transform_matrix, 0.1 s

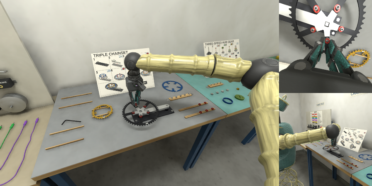R 674 62 937, 1 -1 -100, -38 92 -1, 14. Base. Camera 138 5 1383, 81 5 -59, 6 -100 0
matrix: -0.924 -0.382 0.010 0.674 -0.382 0.924 -0.005 0.062 -0.007 -0.009 -1.000 0.937; gripper: 0.014
base: 0.000 0.000 0.000

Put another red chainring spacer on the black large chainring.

matrix: -0.924 -0.382 0.010 0.674 -0.382 0.924 -0.005 0.063 -0.007 -0.009 -1.000 0.935; gripper: 0.010
